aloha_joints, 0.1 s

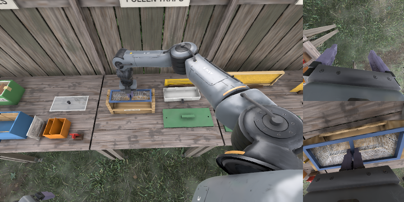R joints 73 44 -91 61 -73 -4 -16, 557 -401 164, 0 0 -100, -84 -54 0, 9. L joints 26 -7 20 80 -50 -110 32, 546 262 173, 0 0 -100, 0 100 0, 94. Torso joints 612. Head -59 59. Camera 195 -58 890, 26 -44 -86, -86 -51 0
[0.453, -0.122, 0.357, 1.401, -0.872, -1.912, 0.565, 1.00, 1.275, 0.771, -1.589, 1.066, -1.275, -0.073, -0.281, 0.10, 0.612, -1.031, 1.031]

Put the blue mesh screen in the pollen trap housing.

[0.453, -0.122, 0.358, 1.401, -0.872, -1.912, 0.564, 1.00, 1.252, 0.756, -1.595, 1.037, -1.247, -0.073, -0.295, 0.00, 0.612, -1.030, 1.031]
